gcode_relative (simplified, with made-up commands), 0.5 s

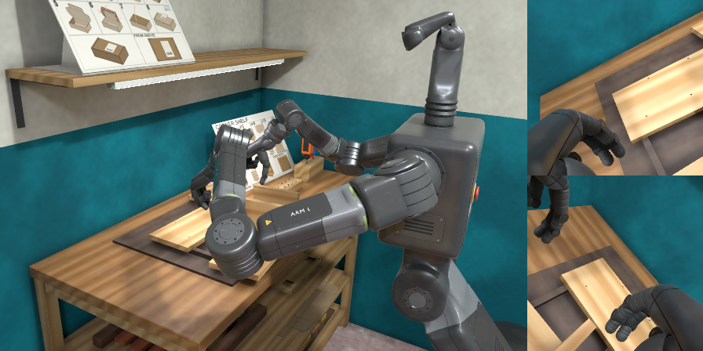R 497 -72 222, -6 5 -100, 93 36 -4, 38, tips 15 20 124, 23 73 125, 6 73 126, -10 40 67, -21 39 59. L 510 109 206, -11 -21 -97, -99 0 11, 38, tips 15 -20 124, 23 -73 125, 6 -73 125, -10 -40 66, -21 -39 60. Base. Camera -106 1038 689, 43 -84 -34, -88 -47 3

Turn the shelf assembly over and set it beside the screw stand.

T1 G91 G1 X23.2 Y-5.8 Z-35.3 A-3.1 B9.2 C-16.1 S37.5
T2 G91 G1 X6.0 Y4.7 Z-77.3 A-0.3 B18.1 C2.5 S38.3
